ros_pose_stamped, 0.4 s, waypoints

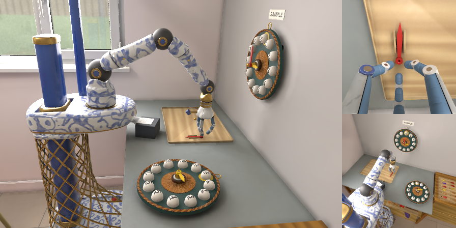R 587 -29 39, 0 1 -100, 53 85 1, 28, tips 0 -21 147, 19 11 147, -19 11 147. Base. Camera 258 -1267 660, 11 92 -38, 99 -11 3
pose: {position: {x: 0.5873, y: -0.0288, z: 0.0393}, orientation: {x: 0.278, y: 0.961, z: 0.003, w: 0.002}}
gripper: {position: 0.0275}
thumb: {thumb_x: 0.0000, thumb_y: -0.0215, thumb_z: 0.1468}
index: {index_x: 0.0190, index_y: 0.0112, index_z: 0.1468}
middle: {middle_x: -0.0189, middle_y: 0.0109, middle_z: 0.1468}
base: {forward: 0.0000, left: 0.0000, turn_left: 0.000}

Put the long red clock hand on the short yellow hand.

pose: {position: {x: 0.5788, y: -0.0279, z: 0.0232}, orientation: {x: 0.293, y: 0.956, z: 0.003, w: 0.001}}
thumb: {thumb_x: 0.0000, thumb_y: -0.0225, thumb_z: 0.1471}
index: {index_x: 0.0184, index_y: 0.0111, index_z: 0.1467}
middle: {middle_x: -0.0188, middle_y: 0.0109, middle_z: 0.1467}
base: {forward: 0.0000, left: -0.0007, turn_left: 0.000}
